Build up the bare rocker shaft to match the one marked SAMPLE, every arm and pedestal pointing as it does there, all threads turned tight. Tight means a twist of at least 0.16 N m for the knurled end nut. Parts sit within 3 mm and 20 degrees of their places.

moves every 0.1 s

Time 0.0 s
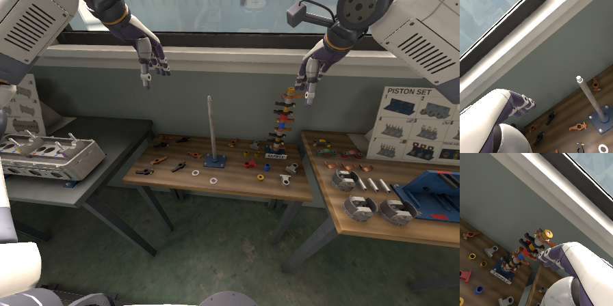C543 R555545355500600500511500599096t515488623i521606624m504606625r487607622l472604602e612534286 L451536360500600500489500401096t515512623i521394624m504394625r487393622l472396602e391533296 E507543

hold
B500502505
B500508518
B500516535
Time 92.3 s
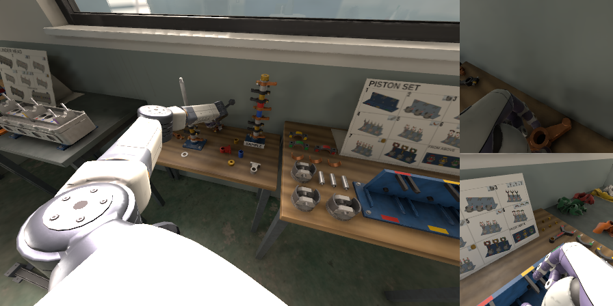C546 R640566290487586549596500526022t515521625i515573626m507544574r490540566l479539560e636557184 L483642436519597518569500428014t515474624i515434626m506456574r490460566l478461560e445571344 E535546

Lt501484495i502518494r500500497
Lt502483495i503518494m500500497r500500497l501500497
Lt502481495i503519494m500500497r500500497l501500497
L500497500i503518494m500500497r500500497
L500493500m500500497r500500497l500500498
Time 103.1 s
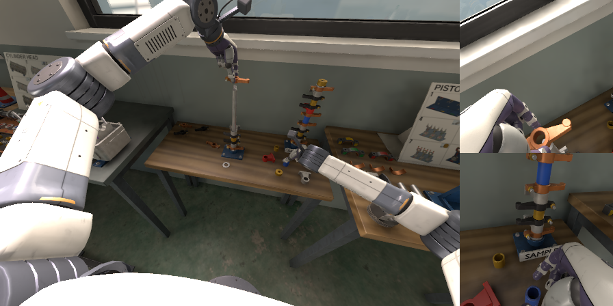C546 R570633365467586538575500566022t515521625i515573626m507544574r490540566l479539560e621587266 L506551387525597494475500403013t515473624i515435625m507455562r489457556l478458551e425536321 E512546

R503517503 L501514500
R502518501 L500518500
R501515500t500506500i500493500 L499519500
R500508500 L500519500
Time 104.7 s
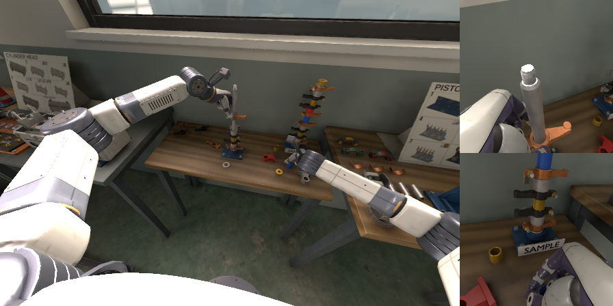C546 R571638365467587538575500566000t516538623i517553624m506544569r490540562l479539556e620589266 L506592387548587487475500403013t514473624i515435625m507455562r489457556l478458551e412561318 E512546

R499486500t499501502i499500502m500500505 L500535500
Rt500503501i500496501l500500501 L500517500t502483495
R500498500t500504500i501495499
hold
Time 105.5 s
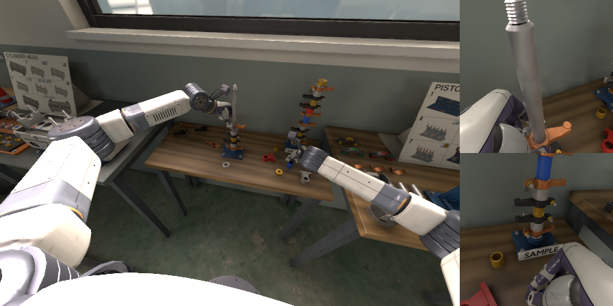C546 R571634365467586538575500566000t515539625i517550625m506544572r490540564l479539558e621587266 L506601387548587488475500403013t514473624i515434625m507455562r489457556l478458551e411565318 E512546

Ri501500500m500500501 L500512500t502489498i502513497
Ri500499500r500500501 L499510500t500497499i500503499
Rt500504499l500500501 L500505500t500501500i500499500
Rt500506498i500497499 Lt500503500i500496500
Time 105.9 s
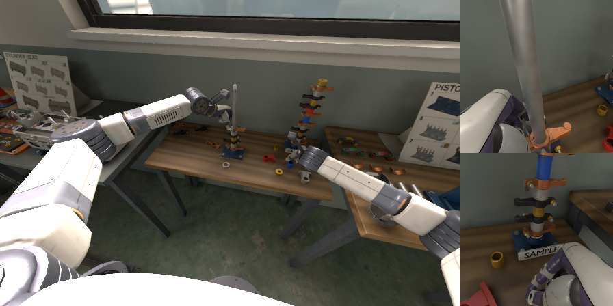C546 R571635365467586538575500566000t515540625i517552626m506544573r490540565l479539558e621587266 L506605387548587487475500403015t514474624i515433625m507455562r489457556l478458551e411567317 E512546

Rt501506498i501495498m500500498r500501498l500500499 Lt500506500i500493500m500500501r500501501l500500501
Rm500500497r500500497l501500497 Lt500507500i500493500m500501505r500502504l501502503
Rm500500497r500500497 Lt500504500i500496500m500502507r500501503l501503504
Rm500500498r500501498l500501498 Lm500502508r500501506l501503504
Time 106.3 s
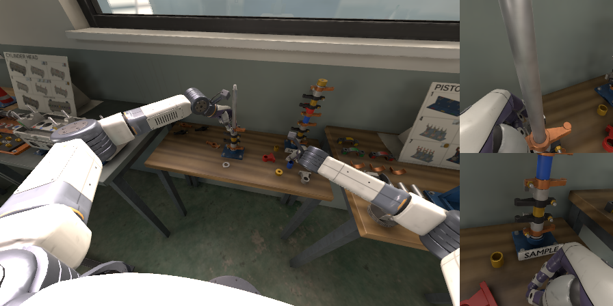C546 R571635365467586538575500566000t515541624i517552626m506544570r490540562l479539556e621587266 L506605387548587488475500403024t514480624i515426625m507456567r490458559l478460554e412567317 E512546

Lt501500500m499500506l500501504
Ri501495499m500500499r500501499 Lm499499504l500499503
Ri501496499 Lr500500502l500499503
R500498500t501503499i501496499 L499498500m500500502r500500502l501500502
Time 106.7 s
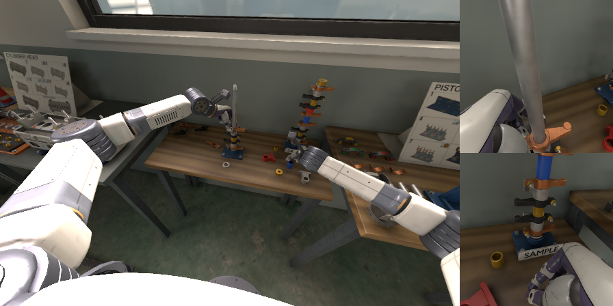C546 R571635365467586538575500566000t515541624i517552626m506544569r490541561l478540555e621587266 L506605387548587488475500403025t515481624i515425625m506456573r490459564l478461558e412567318 E512546

R500490499t500495500i499504501m500500501r500499501l501500501 L496491501
R501484497t500484500i498516501m500500504r500500502l500500502 L491483502r500500501
R505486491t500480500i498519500m500500505r499500503 L480480505r500501501
R508494487i499517499m500500504l500500502 L470484509500501500500
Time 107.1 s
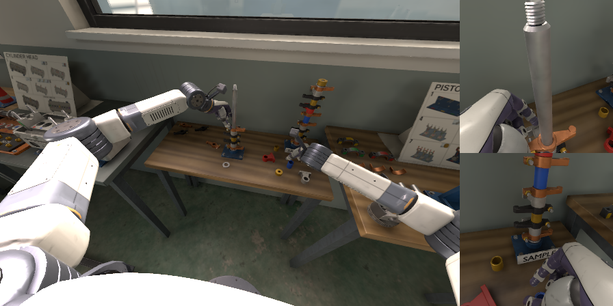C546 R572630364467586538575500566012t515528624i516565627m506543572r490541563l478540557e623586265 L502600388548587488475500403024t515481624i515425625m506457574r490459565l479461560e409565317 E512546

R506504490r500500502 L464492514500503500500
R503509496 L464503519500505500500
R501508499i499501500l500499501 L465517525500508500500
Ri499499500r500499501 L469529526500510500500
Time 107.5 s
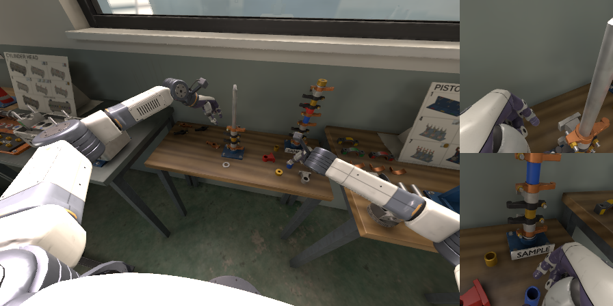C546 R573631361467586538575500566024t515520624i515574626m506543574r490541565l478540558e624586262 L489599394547587485470500405024t515481624i515425625m506457574r490460566l479461560e406566315 E512546

L477537520500511500500
Rt500501500l501500501 L484541512500511500500e516517505
L492542503500510500500
L496542498501508500500
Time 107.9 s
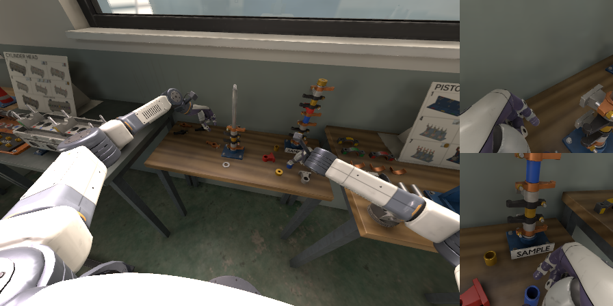C546 R573632361467586538575500566023t515521624i515573626m506543574r490540566l479539560e624586262 L480617401545586477454500411024t515481624i515425625m506457574r490460566l479461560e413574317 E512546

L499538494501507500500
L499534494500506500500
L500529495500504500500
R500500500 L500523497
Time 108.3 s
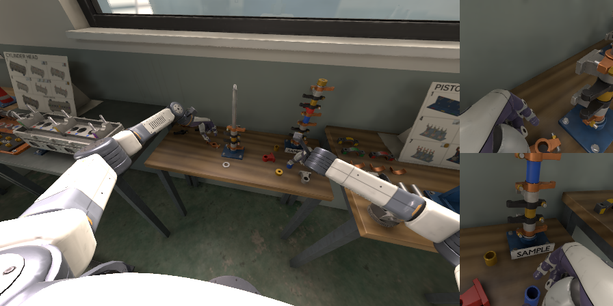C546 R573632361467586538575500566023t515521624i515573626m506543574r490540566l479539560e624586262 L479631399543586473446500416024t515481624i515425625m506457574r490460566l479461560e416581316 E512546

L500512498500501501500
hold
L500500500500500500500
hold
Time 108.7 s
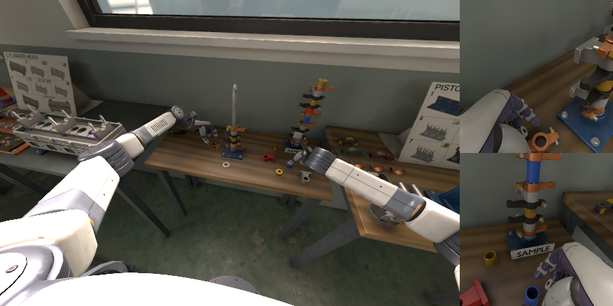C546 R573632361467586538575500566023t515521624i515573626m506543574r490540566l479539560e624586262 L479634398542587473446500416024t515481624i515425625m506457574r490460566l479461560e417583316 E512546

hold
R501507502
R503515503
R503519503e497504501
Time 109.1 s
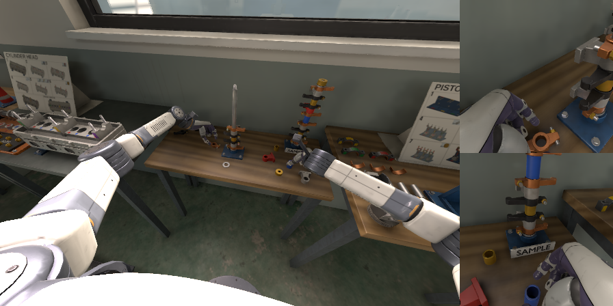C546 R574635362467587537575500566023t515521624i515573626m506543574r490540566l479539560e624588262 L479634398542587473446500416024t515481624i515425625m506457574r490460566l479461560e417583316 E512546

R501517502t500505500i500493499
R500511500
R500506500t500504500i500494500
Rt500504500i500496500
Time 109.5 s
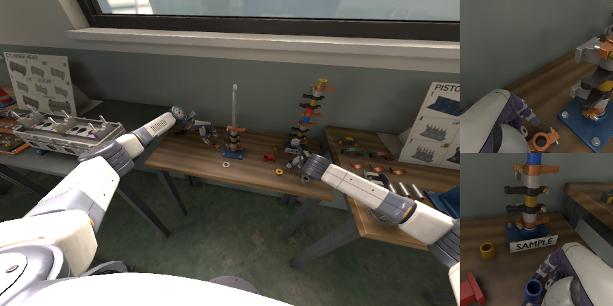C546 R574640362467586538575500566015t515525624i515567625m507543574r490540566l479539560e623589262 L479635398542587473446500416024t515481624i515425625m506457574r490460566l479461560e417583316 E512546

Rt500504500i500496500
Rt500504500i501495500
Rt500502499i500497499
Rt500507498i501492497m500500498r500500499l500500498
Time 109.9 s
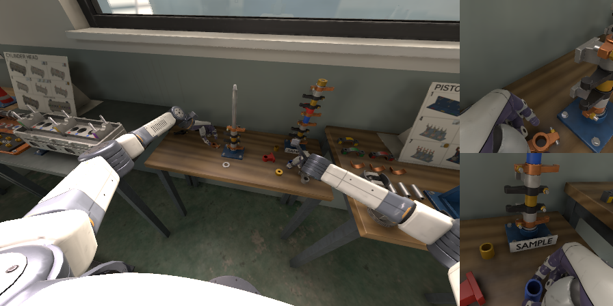C546 R574640362467586538575500566012t515527624i515564626m507543574r490540566l479539560e623589262 L479635398542587473446500416024t515481624i515425625m506457574r490460566l479461560e417583316 E512546

Rt501512497i502487496m500500497r500500497
Rt501514496i502487496m500500497l501500497
R500498500t501512497m500500497r500500497
R500491500t500504499i500497499m500500497r500500497l501500497
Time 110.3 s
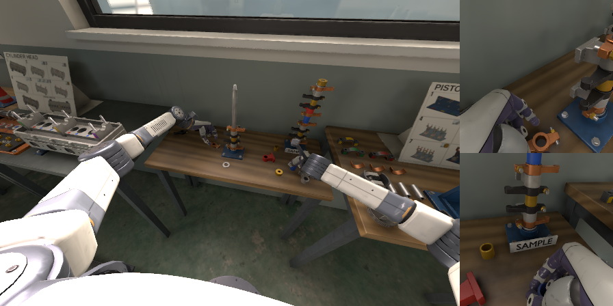C546 R574639362467586538575500566000t516539621i517552622m507544570r490540562l479539556e623589262 L479635398542587473446500416024t515481624i515425625m506457574r490460566l479461560e417583316 E512546

R499483500t500499501i500501501m500500497r500500497
R493475503m500500497r500500497l500500498
R485469506t499497503i499505504m500500506r500500505l500500505
R482470508t499498502i499504503e493490516
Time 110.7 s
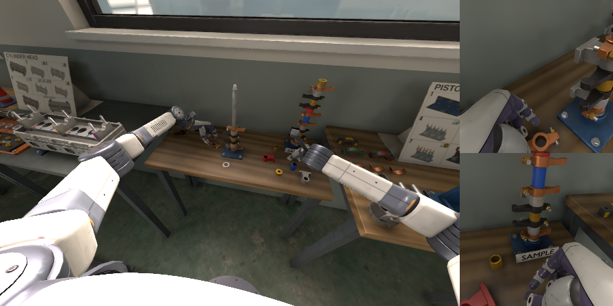C546 R570628364467586538575500566000t515537624i516556625m507543571r490540563l479539557e622586265 L479634398542587473446500416024t515481624i515425625m506457574r490460566l479461560e417583316 E512546

R489483505t499501502i499500502l500500504e496492511
Rt500504500i500495500
Rt500505500i501494499
Rt500504500
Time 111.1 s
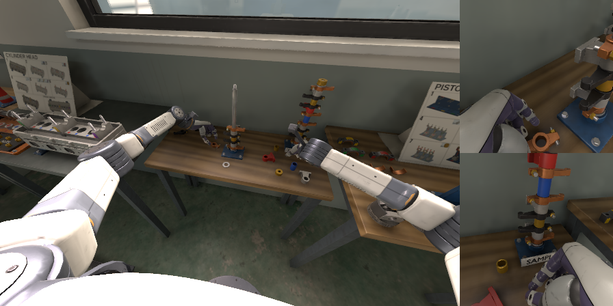C546 R568626364467586538575500566000t515540625i516553626m507544574r490540566l479539560e621584267 L479634398542587473446500416024t515481624i515425625m506457574r490460566l479461560e417583316 E512546

R505501497t500499500i500501500 L500497500
R512502493t500491500i499510501 L500493500
R516505488t500483500i499517500 L501496500
R517508485t500483500i499517500 L501504499
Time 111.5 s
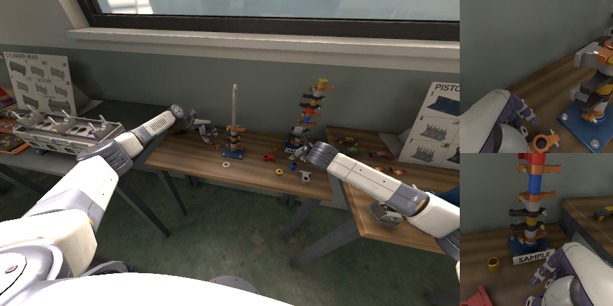C546 R573627361467587538575500566011t515528625i516565626m507544574r490540566l479539560e624584264 L479633398542587473446500416024t515481624i515425625m506457574r490460566l479461560e417582316 E512546

R513512487i499511499 L500508500
R508514492
R503511496
hold
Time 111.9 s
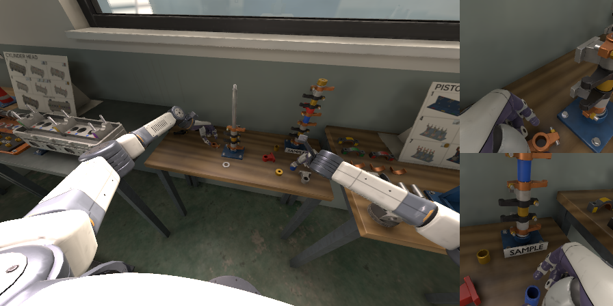C546 R577632358467587538575500566022t515521625i515573625m507544574r490540566l479539560e627585259 L479635398542587473446500416024t515481624i515425625m506457574r490460566l479461560e417583316 E512546

hold
hold
R501507503 L500500500
R503514504
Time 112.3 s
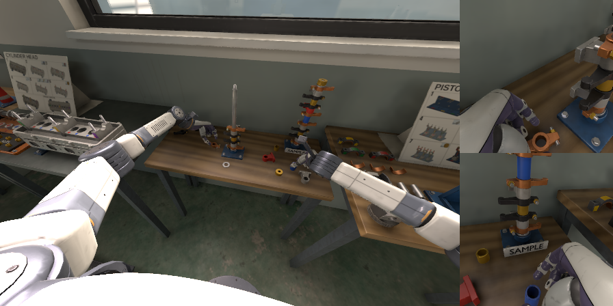C546 R577634358467586538575500566023t515521625i515573625m507544574r490540566l479539560e627586259 L479635398542587473446500416024t515481624i515425625m506457574r490460566l479461560e417583316 E512546

R503518503e498504501
R502517502
R500511501
R500505500
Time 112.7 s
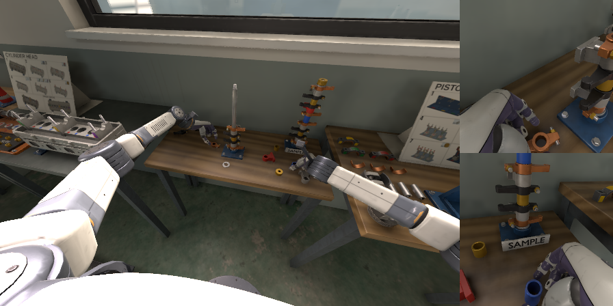C546 R577639359467586538575500566023t515521625i515573625m507544574r490540566l479539560e626588259 L479634398542587473446500416024t515481624i515425625m506457574r490460566l479461560e417583316 E512546

R500501500
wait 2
R501500499t500507500i500496500
hold
R501501499t500507500i500495500
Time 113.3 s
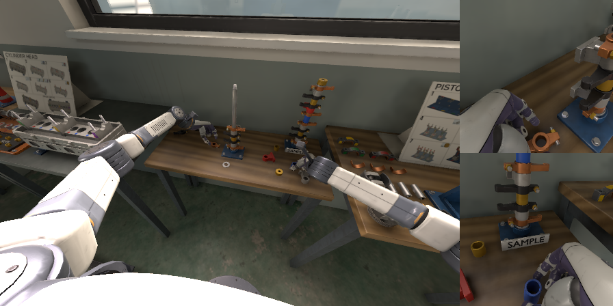C546 R578639359467586538575500566016t515526625i515570625m507544574r490540566l479539560e626588258 L479634398542587473446500416024t515481624i515425625m506457574r490460566l479461560e417583316 E512546

Rt500505500i500495500
R501500500t500505500
Rt500501500i500499500
Rt500505498i501495499m500500499l500500499
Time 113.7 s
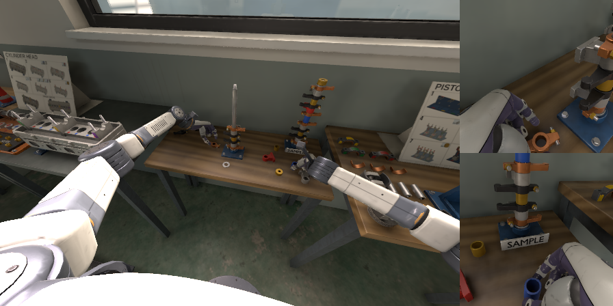C546 R578639359467586538575500566012t515529625i515567626m507544574r490540566l479539560e626588258 L479634398542587473446500416024t515481624i515425625m506457574r490460566l479461560e417583316 E512546

Rt501510496i502490497m500500497r500500497l500500497
Rt501513496i502487496
Rm500500497r500500497l501501497
Rm500500497r500500497l501501498
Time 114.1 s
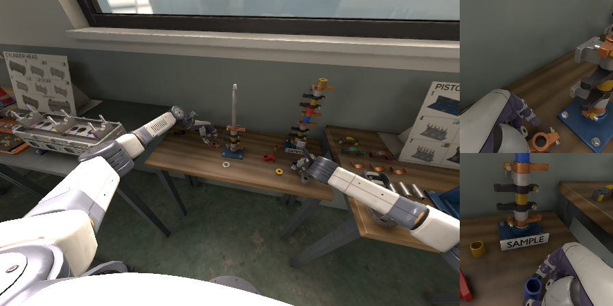C546 R578639359467586538575500566010t515530624i516566625m507544571r490540563l479539556e626588258 L479634398542587473446500416024t515481624i515425625m506457574r490460566l479461560e417583316 E512546

Ri501489497m500500497r500500497l501501498
Rt501508498i501493498m500500497r500500497l500500498
Rt500505499i500496499m500500497r500500497l500500498
Rm500500497r499501498l500501498
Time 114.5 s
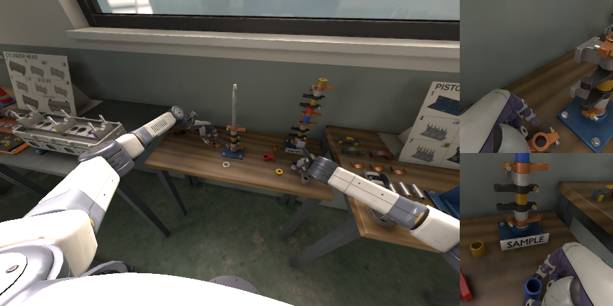C546 R578639359467586538575500566011t515530624i515566625m507544567r491540559l479540554e626588258 L479634398542587473446500416024t515481624i515425625m506457574r490460566l479461560e417583316 E512546

Rt501505499l500501499
R500498500r499502500
R500491500
R498482501
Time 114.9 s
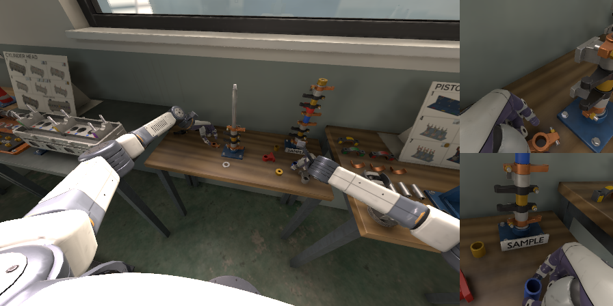C546 R578638359467586538575500566011t515529624i515566625m507544565r490542558l478541553e626587258 L479634398542587473446500416024t515481624i515425625m506457574r490460566l479461560e417583316 E512546

R492474503
R484469507
R475462511t500506499i501495499m500500501l500500501e490487523
R468456514t500508498i501493499m500501500l501500500e486485529
